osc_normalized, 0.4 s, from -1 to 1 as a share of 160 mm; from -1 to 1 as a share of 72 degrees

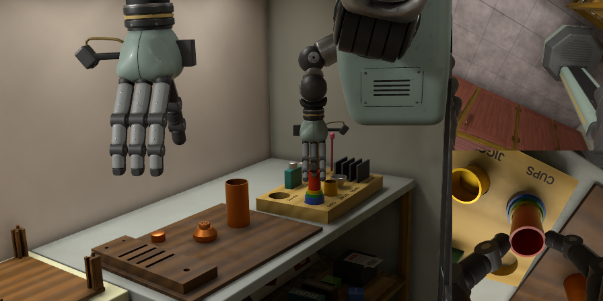R 239 -488 138, 0 3 -100, -10 99 3, 29, tips 0 -25 145, 23 87 141, 0 22 146, -23 85 143. L 334 449 432, 0 0 -100, 0 -100 0, 126, tips 0 76 145, 23 -74 147, 0 -74 147, -23 -74 147. Base. Camera 70 1122 599, 25 -94 -24, -97 -24 -5

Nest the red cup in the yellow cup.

[0.002, -0.002, -0.064, 0.000, 0.000, 0.000, 0.76, 0.000, 0.000, 0.000, 0.000, 0.000, 0.000, 0.000, 0.000, 0.000, 0.000, 0.000, 0.000, 0.000, 0.000, 0.000, 0.000, 0.000, 0.000, -1.00, 0.000, 0.000, 0.000, 0.000, 0.000, 0.000, 0.000, 0.000, 0.000, 0.000, 0.000, 0.000, 0.000, 0.000, 0.000]
